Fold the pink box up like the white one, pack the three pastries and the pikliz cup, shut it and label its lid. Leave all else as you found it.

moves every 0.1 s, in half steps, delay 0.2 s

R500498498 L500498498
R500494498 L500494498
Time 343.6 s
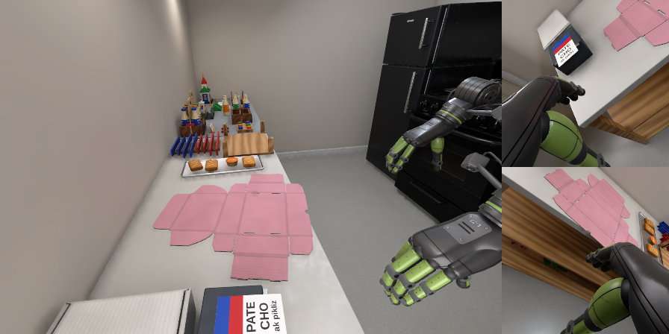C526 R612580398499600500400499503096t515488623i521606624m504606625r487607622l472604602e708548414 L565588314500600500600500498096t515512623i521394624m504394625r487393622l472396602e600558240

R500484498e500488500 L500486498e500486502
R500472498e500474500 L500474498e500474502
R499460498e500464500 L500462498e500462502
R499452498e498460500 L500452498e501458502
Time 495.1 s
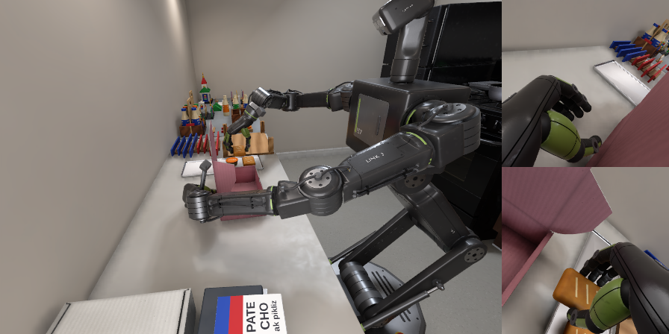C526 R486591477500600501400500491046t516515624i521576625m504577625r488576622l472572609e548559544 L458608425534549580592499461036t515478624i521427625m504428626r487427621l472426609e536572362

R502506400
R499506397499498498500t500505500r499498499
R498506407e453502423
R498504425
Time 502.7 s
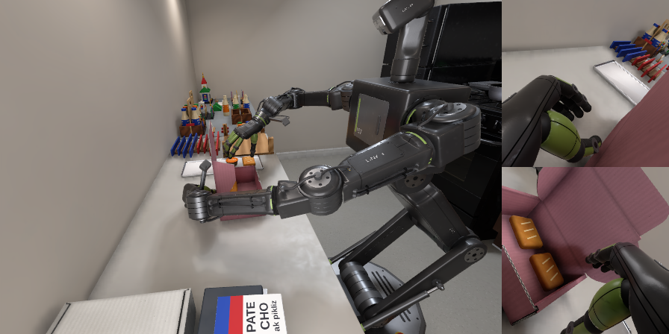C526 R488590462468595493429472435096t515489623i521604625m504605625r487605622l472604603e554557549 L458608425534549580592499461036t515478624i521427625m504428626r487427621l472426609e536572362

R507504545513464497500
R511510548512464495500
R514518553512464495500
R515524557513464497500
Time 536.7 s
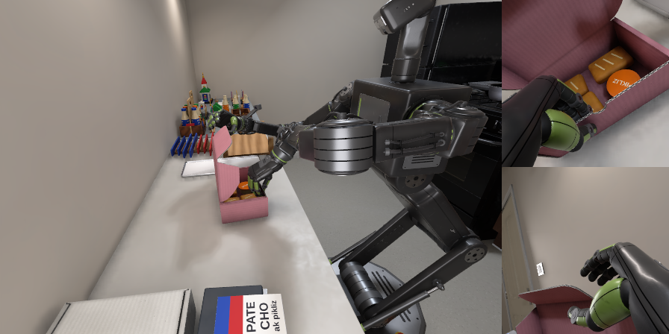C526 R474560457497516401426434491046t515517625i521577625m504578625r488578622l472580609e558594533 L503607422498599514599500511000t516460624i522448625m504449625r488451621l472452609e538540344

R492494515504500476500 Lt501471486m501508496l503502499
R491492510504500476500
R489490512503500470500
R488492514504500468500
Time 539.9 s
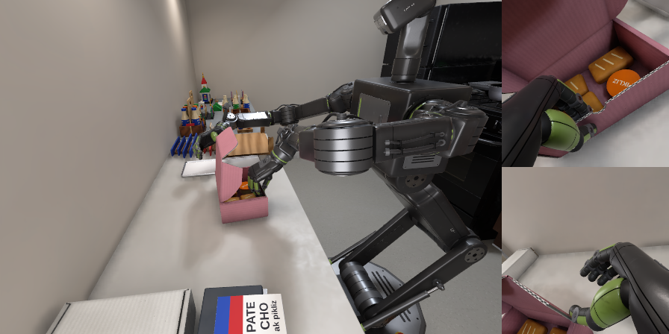C526 R457585462514541410402492481043t514519624i521577625m504578625r488578622l472580609e545574535 L503607422498599514599501511000t516460624i522448625m504449625r487451621l473452609e538540344

R530494472t502494500e511496513 Le497504505
R524490469t503494500e506492510
R521488466
R514486466t503496501
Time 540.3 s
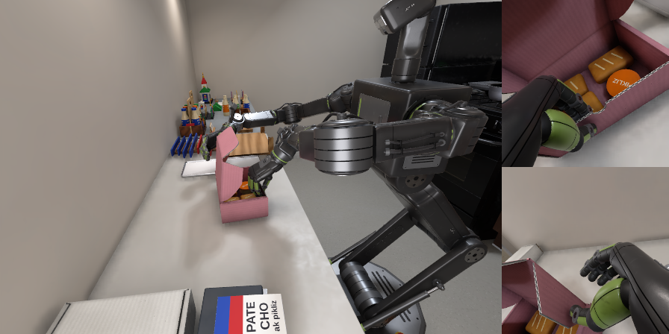C526 R465585458514541410402492481044t514518624i521577625m504578625r488578622l472580609e549574539 L503607422498599514599501511000t516460623i522448625m504449625r487451621l473452609e538539345

R510484467
R508486469
R506486475
R504490483t502501500
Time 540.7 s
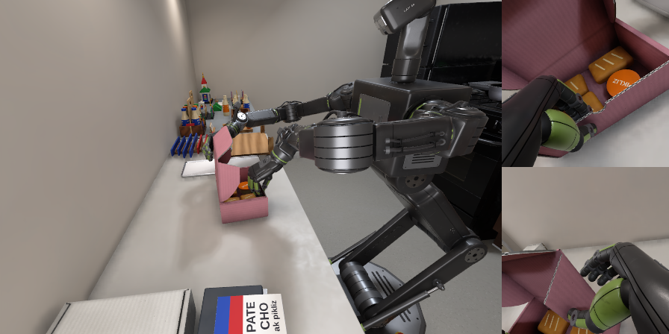C526 R468583451514541410402492481049t515514624i521577625m504578625r488578622l472580609e548572539 L503607422498599514599501511000t516460623i522448625m504449625r487451621l473452609e538539345

hold
Rt500504500i500498500m500499500
Rt500509499i500496500m500498500
Rt501513498i500494499m500497499r500494500l500494500 Lt503472486i497516493m500508496r501503499
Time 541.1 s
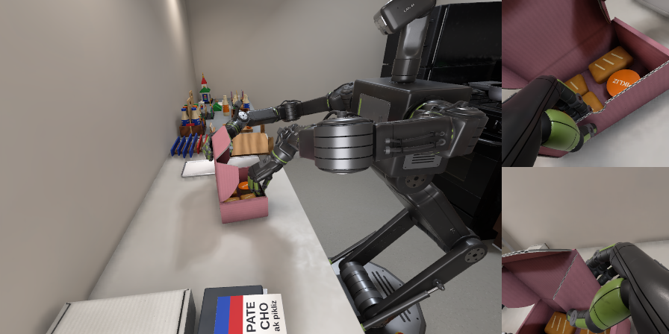C526 R469581448514541410402492481049t515513625i521577625m504578625r488578622l472580609e547571539 L503607422498599514599501511000t516460623i522448625m504449625r487451621l473452609e538539345

R501498488500500498500t501517497i500491498m500496499 L504518499t502475489i498514494m500507497r501502499
R503498480501500496500i500492499 L504516499t501478490i496512494m501506497
R503498480t501512498i500491499m500495500r500495500l500496500 Lt500479492i494510496
R502498484i500490499m500495500r500495500l500495500 Lt500481493m500505498r500501500
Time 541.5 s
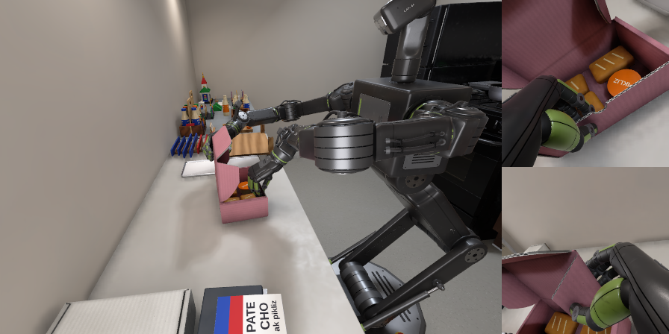C526 R469581447515541410402493481035t515524623i521573625m504575624r488573622l472575609e547570539 L503607422498599514599500511000t517461624i526449625m504450625r488451621l473452609e538539345

R501498488t502508499i500490499m500495500r500494500l500495500 Lt501482493i498510496
R501498488t501508498i500491498m500495499r500495500l500495500 Li498509496
R499498487t501508498i500492498m500496499r500496499l500496500 Lt501482493l500499500
R499498487t501508498i499493499m500496500l500496500 Lt501483494m501504498
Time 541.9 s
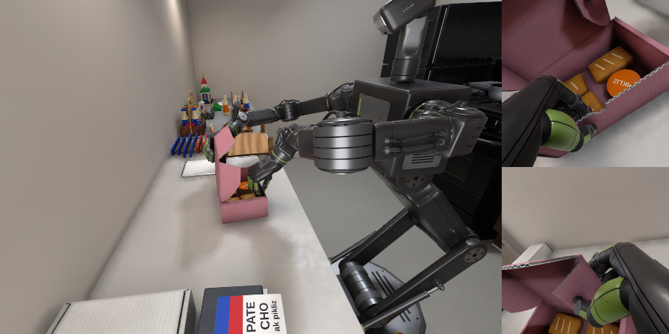C526 R469581444515541410402494481021t515532622i521567624m504569624r488568622l472570609e545570537 L503607422498599514599500511000t516461624i522448625m504449625r488450621l473452609e538539345

R497498487r500498499
R497498489i500494499m500497500r500499500l500497500
R496498491t501505499i500494499m500497500l500497500 Li500508497
R496498491i500494499 Lt501484494
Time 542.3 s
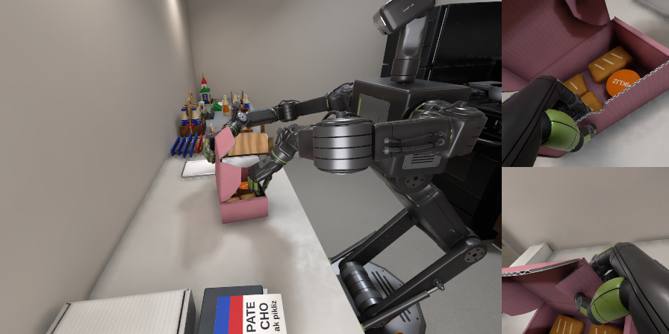C526 R468581442515541410402494481010t515537621i520562624m504564624r488564621l472565609e544570536 L503608422498599514599500511000t516461624i521448625m504449625r488450621l473451609e537539345

R496498493t501505500m500498500l500498500
R498498493t501505499i500494498m500497499r500499500l500497500
R499498494t501506499m500497500
Rt501506498i500493498l500498500
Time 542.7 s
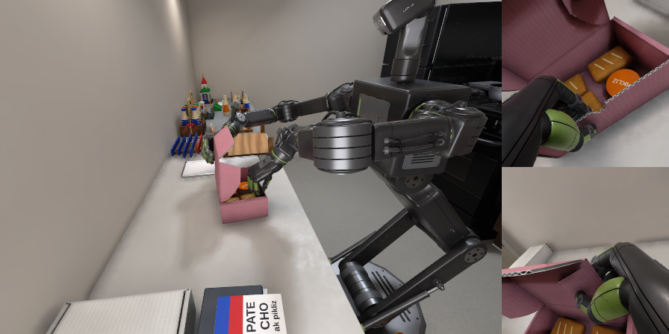C526 R467581441515541410402494481006t515539621i521559624m504561624r488564621l472562609e543570535 L503608422498599514599500511000t516461624i522448625m504449625r488450621l473451609e537539345

R501498496t501507498l500498500
Ri500492498m500497499
hold
Rt501508498m500497499
Rm500497499
Rt501509497
Rt501507498i499494498 L505512497499498498500t501488496i499505498m500503499
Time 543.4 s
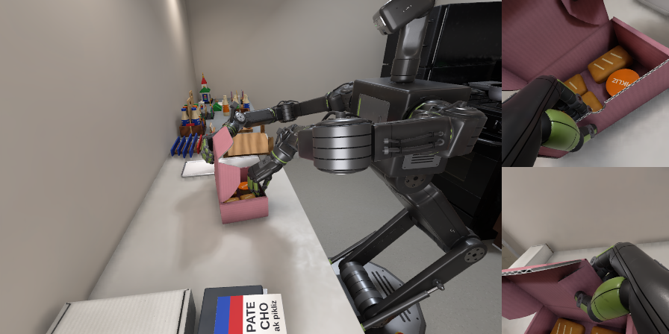C526 R466581441515541410402494481004t515539622i521558624m504559624r488563621l472558609e543570534 L503608422498599514599500511000t516461624i522448625m504449625r488450621l473451609e538539345

R504498499t500502499i500498499m500499499 L507506498499490498500t500496499i500502500m500501500r500501500
R505498505t500499500i500501500m500501500r500501500l500501500 L507498498500484500500t500501500i500499500m500499500r500499500l500499500
R504500516t500497500i500503500m500503500r500504500l500503500 L507496498500488500500t500503500i500497500m500497500r500497500
R504498526500500500500t500495500i500505500m500505500r500506500 L506492499500494500500t500504499i500493500m500495499r500496500l500497500
R502498535t500486501i500512500m500511500r500509500l500512500 Lt499517500i500484501m500483500r500483499l500478500
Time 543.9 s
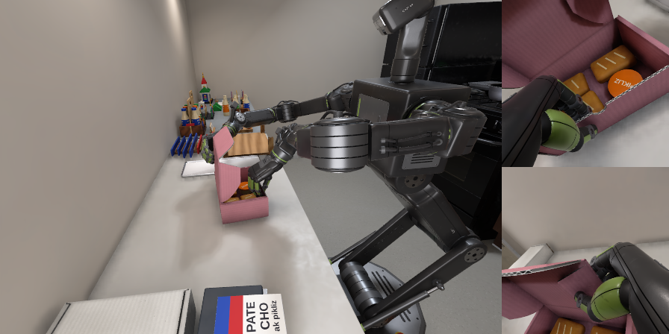C526 R466581441515541410402494481006t515538623i521559625m504559624r488563621l472559609e543570535 L503607422498599514598500517000t516463624i522447626m504448625r487449622l472450609e537539346

R497498545t500485501i500513500m500513500r500506501 Lt499521500i500483500m500479500r500480500l501470499
R495498552t500486501i500509501m500508501l500510500e513496515 Lt499514500i500484499m500483500r501486500l500481500
R492498558t500496500i500502500m500502500l500505500e513496515 Lr500490500l500491499
R493498562t500501500i500498500m500499500l500503500 Li499496500l500498500
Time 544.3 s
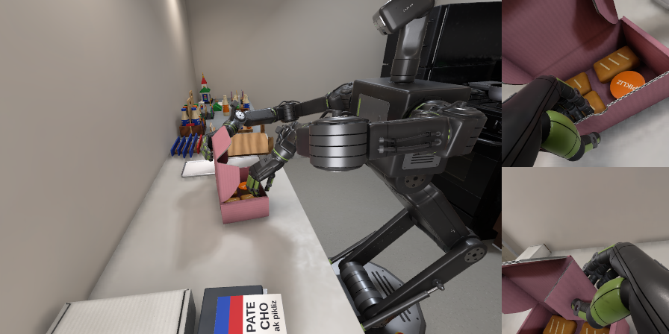C526 R466581449515541410402494481031t515524624i521571625m504571625r488572621l472569609e546571537 L504607422497599514598500520031t515478624i522433626m504432625r487433621l472430610e537539347

R496498557 Ll500499500
R498498534
hold
hold
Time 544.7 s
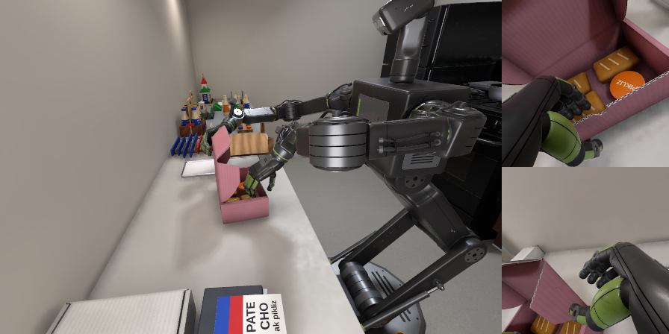C526 R464581462515541410402494481037t515521624i521573625m504573625r488573622l472575609e549571541 L504607422497599513598500520045t515483624i521424625m504424625r487424621l473421609e537539347

R503496497
hold
hold
hold
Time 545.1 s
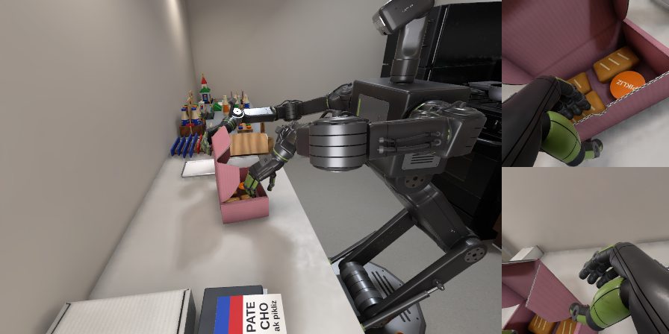C526 R464581464515541410402494481036t515521624i521572625m504573625r488573622l472575609e550571541 L504607422497599513598500520045t515483624i521424626m504424625r487423621l472421609e537539347

hold
L502500499
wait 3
R466500498 L502464500
R431504495 L502428500e507456498
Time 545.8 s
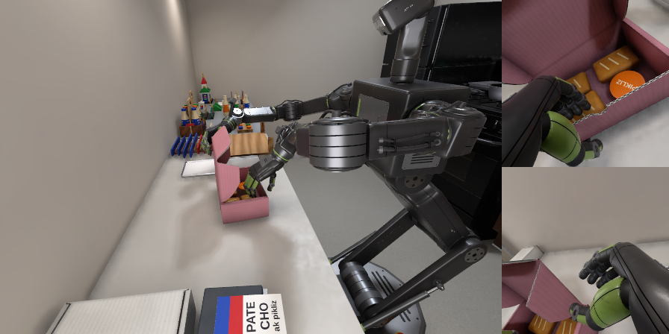C526 R464581464515541410402494481036t515521624i521572625m504573625r488573622l472575609e550571541 L504607422497599513598500520045t515483624i521424626m504424625r487423621l472421609e537539347

R418504492501498502500 L497408503498500500500e509438506
R420508491 L496402507496498499500
R445516482506496501500 L494398515494498499500
R470526470510492500500 L491398520492500498500
